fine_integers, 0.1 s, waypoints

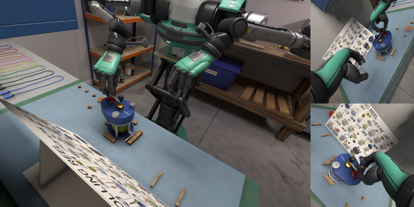R 516 -20 190, 2 1 -100, 95 32 3, 14, tips 15 33 124, 24 61 125, 6 62 125, -10 43 56, -22 42 51. L 438 209 262, 2 -1 -100, -86 51 -3, 33, tips 15 -23 124, 23 -71 126, 6 -71 125, -10 -40 66, -21 -39 60. Base. Camera 857 358 525, -70 -38 -60, -56 82 12
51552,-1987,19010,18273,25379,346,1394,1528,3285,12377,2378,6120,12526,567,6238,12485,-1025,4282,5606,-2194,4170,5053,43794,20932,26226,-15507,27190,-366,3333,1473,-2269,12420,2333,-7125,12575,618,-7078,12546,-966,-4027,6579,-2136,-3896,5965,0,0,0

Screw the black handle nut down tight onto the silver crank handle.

51985,-1917,18993,27601,14451,219,76,1649,4369,12056,2268,5671,12383,566,5800,12318,-967,4150,5650,-2122,4089,5102,43915,20923,26190,-15471,27232,-295,3358,1487,-2264,12422,2342,-7185,12575,616,-7083,12543,-970,-4042,6584,-2076,-3906,5918,-15,-4,4
